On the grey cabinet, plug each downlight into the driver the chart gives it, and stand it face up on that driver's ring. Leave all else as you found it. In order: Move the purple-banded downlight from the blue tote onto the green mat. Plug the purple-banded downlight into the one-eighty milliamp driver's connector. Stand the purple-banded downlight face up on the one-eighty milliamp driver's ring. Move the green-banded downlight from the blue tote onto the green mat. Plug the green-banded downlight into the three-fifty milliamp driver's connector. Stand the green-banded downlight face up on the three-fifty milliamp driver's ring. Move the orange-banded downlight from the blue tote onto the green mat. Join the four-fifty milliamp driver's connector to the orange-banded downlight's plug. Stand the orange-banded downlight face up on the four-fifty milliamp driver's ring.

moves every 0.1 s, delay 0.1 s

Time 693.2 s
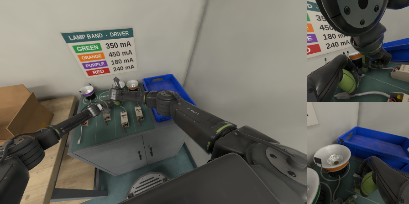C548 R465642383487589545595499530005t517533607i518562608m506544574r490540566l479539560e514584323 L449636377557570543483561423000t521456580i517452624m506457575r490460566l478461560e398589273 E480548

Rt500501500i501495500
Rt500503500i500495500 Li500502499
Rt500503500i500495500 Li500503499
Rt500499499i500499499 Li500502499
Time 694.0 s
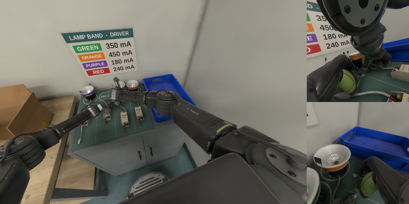C548 R465642383487589545595499530000t517535606i519555608m506544572r490540564l479539558e514584323 L449636378557570543483562423000t521456580i517452624m506457575r490460566l478461560e399589274 E480548

Rt503519489i504483488m500500497r500500497l501501497
Rt502515492i503486491m500500497r500500497 Li500502499
Rt501510494i501490494m500500497r500500497l500500498 Li500503499
Rt501509495i502491495m500500497r500500497l500500498
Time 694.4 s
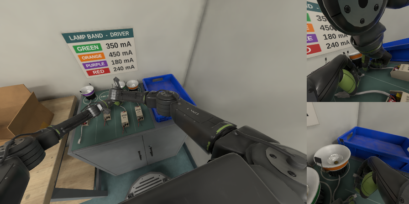C548 R465641383487588545595499530000t517535607i519555608m506544568r490540560l479540555e514584323 L449636378557570543483562423000t521456580i517451625m506457575r490460566l478461560e399589274 E480548

Rm500500497l500500498 Li500503499
Rm500500497r500501497l500501498
R501501502
R501502503m500501498l500501498
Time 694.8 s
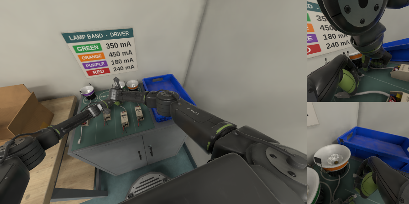C548 R465642384487588545595499530000t517535606i520555608m506544564r490541557l479541552e514584323 L449636378557570543483562423000t521456580i517451625m506457575r490460566l478461560e399589274 E480548

Rt501510495i501490494r499501499
Rt502512494i502488493l500501499
Rt502514493i502487492r500502499
Rt502516491i503485490 Li500502499
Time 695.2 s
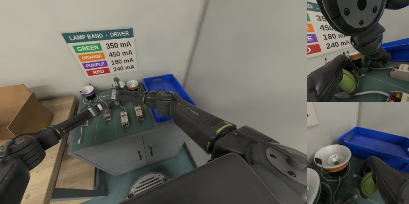C548 R465642384487588545595499530000t517535606i519555608m506545563r490542556l478542551e513584323 L449636378557570544483562423000t521456580i517451625m506457575r490460566l478461560e399589274 E480548

R500502499500497500500t503518489i504483488
R499502497500493500500t503519489i504482488
R498502496500490500500 Li500501499
R497502494500489500500
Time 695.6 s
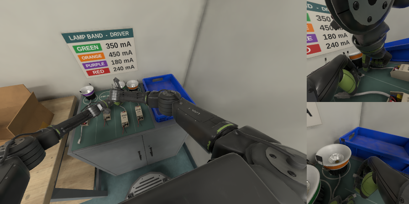C548 R465641383483588544592499538000t517535607i519555608m506545563r490543556l478542551e518584325 L449636378557570543483562423000t521456580i517452624m506457575r490460566l478461560e399589273 E480548

R497502494499489500500i504482487 Li499500500
R497502494499489500500 Li499499500
R497502494500489500500
R497502494500489500500
